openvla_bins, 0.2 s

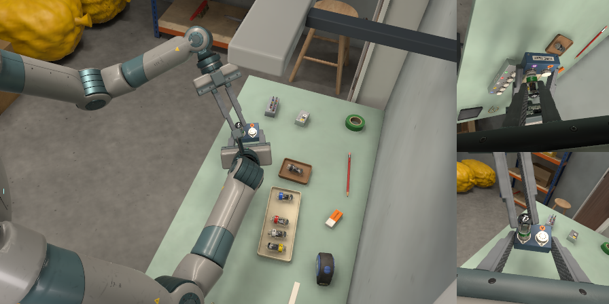R 55 -46 1336, 5 -40 92, 99 -10 -10, 69. L 27 -77 1306, 42 90 14, 90 -43 6, 20. Camera 1942, 4 -65 -76

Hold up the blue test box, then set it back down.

128 128 128 128 128 129 118 128 128 128 128 128 128 0
